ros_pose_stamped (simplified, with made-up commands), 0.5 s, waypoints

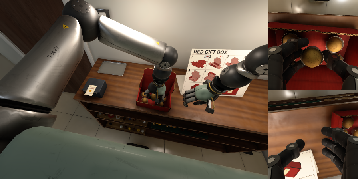R 427 -237 134, 9 13 -99, 1 99 14, 31, tips 0 -25 145, 23 24 147, 0 24 147, -23 24 147. L 454 -47 68, -2 0 -100, 4 100 0, 33, tips 0 24 144, 23 -17 145, 0 -26 147, -23 -18 146. Base. Head 11 55. Camera 126 11 607, 56 11 -82, 19 -98 0
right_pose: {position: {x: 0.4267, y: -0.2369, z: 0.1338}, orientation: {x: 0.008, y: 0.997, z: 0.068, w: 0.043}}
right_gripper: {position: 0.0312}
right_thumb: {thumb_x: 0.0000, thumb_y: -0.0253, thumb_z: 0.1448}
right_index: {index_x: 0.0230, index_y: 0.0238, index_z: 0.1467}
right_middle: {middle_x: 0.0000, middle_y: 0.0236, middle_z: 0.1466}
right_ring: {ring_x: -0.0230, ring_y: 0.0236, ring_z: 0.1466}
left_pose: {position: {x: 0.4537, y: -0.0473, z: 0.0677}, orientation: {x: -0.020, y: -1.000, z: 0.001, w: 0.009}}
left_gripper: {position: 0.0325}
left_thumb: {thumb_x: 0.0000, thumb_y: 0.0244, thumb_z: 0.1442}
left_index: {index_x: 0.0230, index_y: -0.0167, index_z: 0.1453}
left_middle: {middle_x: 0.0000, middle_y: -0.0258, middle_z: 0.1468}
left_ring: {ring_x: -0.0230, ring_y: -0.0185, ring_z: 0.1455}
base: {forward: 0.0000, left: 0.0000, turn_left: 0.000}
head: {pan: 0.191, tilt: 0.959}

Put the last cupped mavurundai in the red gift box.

right_pose: {position: {x: 0.4264, y: -0.2366, z: 0.1341}, orientation: {x: 0.007, y: 0.997, z: 0.067, w: 0.043}}
right_gripper: {position: 0.0313}
right_thumb: {thumb_x: 0.0000, thumb_y: -0.0253, thumb_z: 0.1447}
right_index: {index_x: 0.0230, index_y: 0.0244, index_z: 0.1464}
right_middle: {middle_x: 0.0000, middle_y: 0.0238, middle_z: 0.1467}
right_ring: {ring_x: -0.0230, ring_y: 0.0238, ring_z: 0.1467}
left_pose: {position: {x: 0.4482, y: -0.0456, z: 0.0291}, orientation: {x: -0.020, y: -1.000, z: 0.004, w: 0.007}}
left_gripper: {position: 0.0178}
left_thumb: {thumb_x: 0.0000, thumb_y: 0.0186, thumb_z: 0.1423}
left_index: {index_x: 0.0230, index_y: -0.0166, index_z: 0.1453}
left_middle: {middle_x: 0.0000, middle_y: -0.0179, middle_z: 0.1449}
left_ring: {ring_x: -0.0230, ring_y: -0.0164, ring_z: 0.1449}
base: {forward: 0.0000, left: -0.0001, turn_left: -0.001}
head: {pan: 0.189, tilt: 0.957}
